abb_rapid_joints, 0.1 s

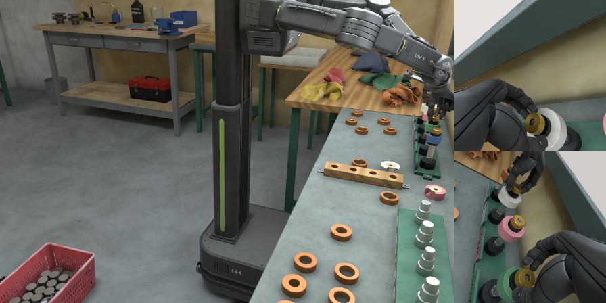R joints 86 25 -110 73 101 -33 -13, 610 -52 143, -1 -2 -100, 57 82 -2, 31, tips 13 17 104, 20 61 106, 6 61 105, -8 34 54, -18 32 49. L joints 86 26 -110 84 50 -74 107, 610 146 139, 0 -1 -100, -82 -57 1, 31, tips 13 -18 104, 20 -61 105, 5 -61 105, -8 -34 55, -18 -32 50. Torso joints 779. Base. Camera 442 -1352 563, -35 83 -43, 92 39 0
T_ROB_R: MoveAbsJ [85.9,25.3,-109.6,72.7,100.7,-33.0,-13.1], vmax, fine, tool0;
T_ROB_R: g_MoveTo 31.4;
T_ROB_R: Set_thumb [12.8,17.1,104.5];
T_ROB_R: Set_index [20.1,60.9,105.6];
T_ROB_R: Set_middle [5.7,61.3,105.0];
T_ROB_R: Set_ring [-8.2,34.0,54.0];
T_ROB_R: Set_little [-18.0,32.3,49.0];
T_ROB_L: MoveAbsJ [85.8,25.8,-109.9,84.0,50.2,-74.3,106.9], vmax, fine, tool0;
T_ROB_L: g_MoveTo 30.7;
T_ROB_L: Set_thumb [12.8,-17.7,103.9];
T_ROB_L: Set_index [20.0,-61.0,105.1];
T_ROB_L: Set_middle [5.3,-61.0,104.8];
T_ROB_L: Set_ring [-8.1,-33.6,55.0];
T_ROB_L: Set_little [-18.2,-32.4,49.7];
Set_torso [779.0];
Set_base [0.0,0.0,0.0];

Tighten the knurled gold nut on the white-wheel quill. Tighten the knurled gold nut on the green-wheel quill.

T_ROB_R: MoveAbsJ [77.0,19.9,-93.0,53.6,117.8,-56.0,-63.9], vmax, fine, tool0;
T_ROB_R: g_MoveTo 31.2;
T_ROB_R: Set_thumb [12.9,17.2,104.5];
T_ROB_R: Set_ring [-8.2,34.1,55.3];
T_ROB_R: Set_little [-17.6,32.3,48.7];
T_ROB_L: MoveAbsJ [89.6,17.5,-117.4,75.5,62.2,-79.3,121.4], vmax, fine, tool0;
T_ROB_L: g_MoveTo 30.6;
T_ROB_L: Set_thumb [12.9,-17.5,103.9];
T_ROB_L: Set_index [20.0,-61.1,105.1];
T_ROB_L: Set_middle [5.2,-60.1,104.7];
T_ROB_L: Set_ring [-8.1,-34.3,54.2];
T_ROB_L: Set_little [-17.9,-32.4,49.1];
Set_base [0.1,0.0,0.0];
